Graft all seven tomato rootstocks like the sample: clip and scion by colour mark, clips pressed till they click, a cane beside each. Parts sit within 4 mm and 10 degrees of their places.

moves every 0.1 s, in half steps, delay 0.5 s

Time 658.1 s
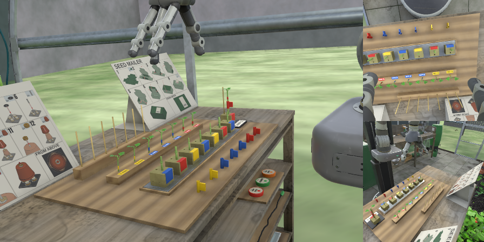C515 R500515465500600500438500422146t500414677i530624657m500583679r470624657e575421407

R522526495499498502500t500507500m500488500
R521526494499498502500t500507500m500488500
R522526493499496502500t500508499m500488500
R522526493t500508499m500488500
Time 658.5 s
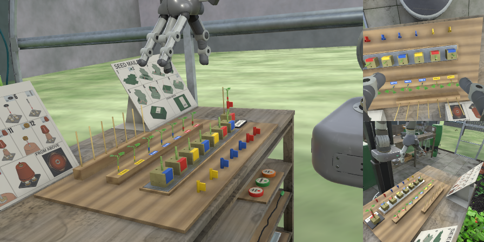C515 R504521464499600499439499421121t500425676i530624657m500569678r470624657e578420405

R521526494500498500500t500509500m500488500
R519528496499498502500t500509500m500488500
R518528495499498502500t500510500m500488500
R518528495499496502500t500510500m500488500
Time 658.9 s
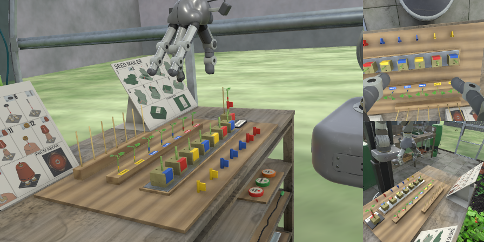C515 R509528462497600498441497419096t500434676i530624657m500553678r470624657e579420404

R518530495499496502500t500510500m500488500
R518530495499498502500t500512500m500488500
R515530496499498502500t500512500m500488500
R515530496499496502500t500512500m500488500
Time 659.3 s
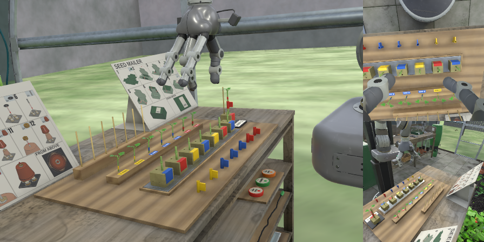C515 R513533461497600498442496419075t500442676i530624657m500541678r470624657e580419403

R514530497499496502500t500512500m500495500
R512530496498498503500t500512500m500495500
R512532496499498502500t500512500
R512532496499498502500t500512500
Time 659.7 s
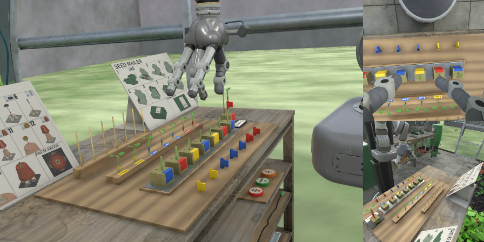C515 R517540460495600497444495417049t500455676i530624657m500526678r470624657e581419404

R511532498499496502500t500512500
R508534498499496502500t500505498i500499501m500491497r500499501
R507534500499498502500t500503500i500501499m500499500r500501499
R507532497499498502500t500503499i500499500m500496499r500499500
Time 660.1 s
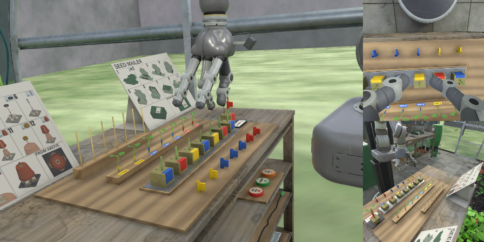C515 R520547459494600495446493416028t500468676i530624657m500519678r470624657e580420406

R507532497499498502500t500509498i500495504m500490496r500495504
R506532499501498503500t500500501i500501499m500501500r500501499
R504534501501498503500t500501501m500506502
R503534499499496502500
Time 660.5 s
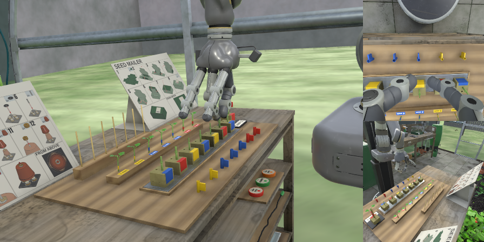C515 R522556459493600494448491415014t500477675i530624657m500514677r470624657e578421409

R500534500
R500534500499498502500
R501534498499498502500
R501534498499498502500
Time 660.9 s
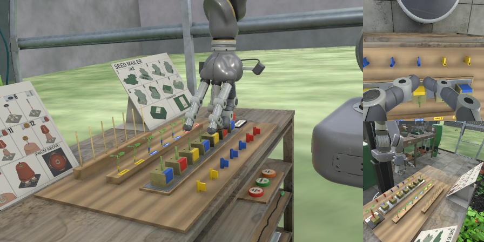C515 R523562458492599494450490414010t500480675i530623658m500513677r470623658e575422413

R500534500
R500532500
R500528500499498502500
R500516500
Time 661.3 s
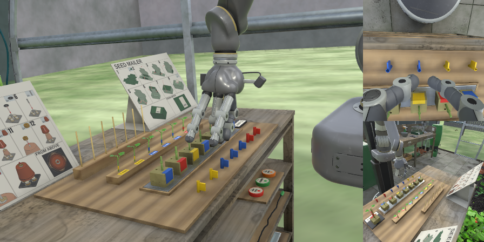C515 R523570458491599492451489413014t500480676i530625657m500517678r470625657e572424419

hold
hold
hold
hold
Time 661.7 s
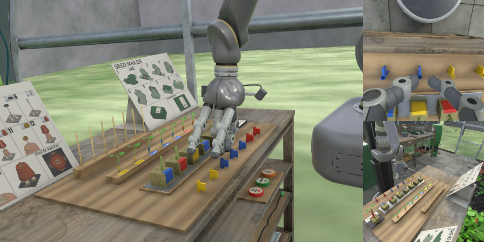C515 R523577458490599491453488413014t500480676i530625657m500517678r470625657e569427424

R505512503502500501500
R507526504504500501500
R505530503
R502526501
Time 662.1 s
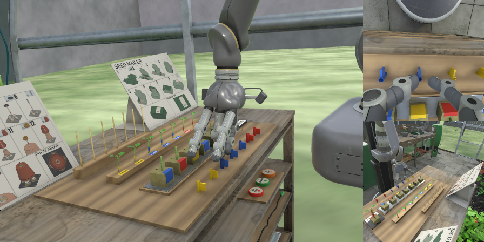C515 R523578458490599491453488413014t500480676i530625657m500517678r470625657e569427425

R501518498
R501512498
R500506500
hold
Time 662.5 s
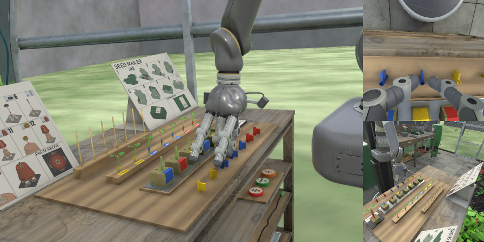C515 R524583459490599493453489412014t500480676i530625657m500517678r470625657e567429428

hold
hold
Rt500505500m500495500
hold
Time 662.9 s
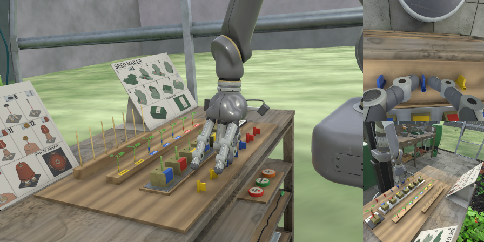C515 R524585459490599493453489412014t500480676i530625657m500517678r470625657e566430430

Rt500505500m500494500
Rt500505500m500494500
Rt500505500m500494500
Rt500505500m500498500
Rt500504498i500498502m500492496r500498502
Rt500509495i500494505m500483491r500494505
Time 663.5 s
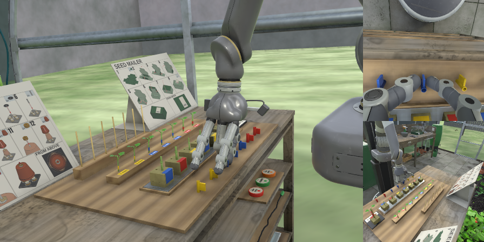C515 R524585459490599493453489412005t500485676i530625657m500513678r470625657e566430430

Rt500513493i500493506m500477488r500493506
Ri500492506r500492506
Rt500513494i500492506r500492506
Ri500492506r500492506
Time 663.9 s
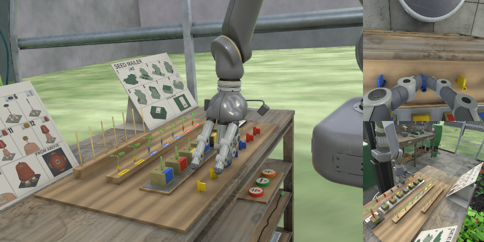C515 R524585459490599493453489412000t500487676i530624657m500511679r470624657e566430430

Ri500492505r500492505
Ri500492505r500492505
R500492500i500492505r500492505
R500480500i500492505r500492505
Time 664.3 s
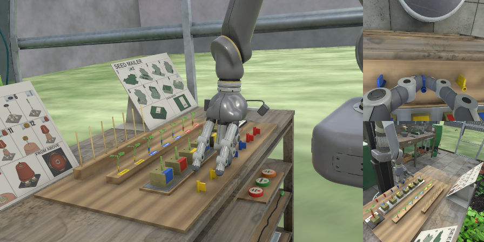C515 R524585459490599493453489412000t500488675i530614665m500509678r470614665e566430430

R487466491i500492505r500492505
R459454478i500493504r500493504
R434450466498500499500
R420454457498500496500
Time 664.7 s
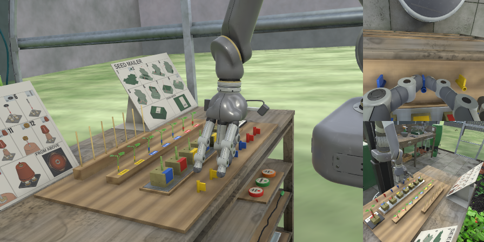C515 R524584459490599493453489412000t500488675i530606670m500509678r470606670e566430430

R417458455496500495500
R414460455496500495500
R414464455
R417468455497500498500
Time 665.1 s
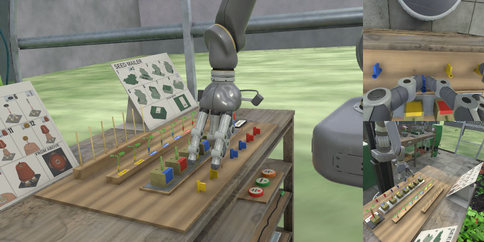C515 R516575454490599493453489413000t500488675i530598675m500509678r470598676e567427422

R432480462
R452496475
R476506486500500500500
R492504494
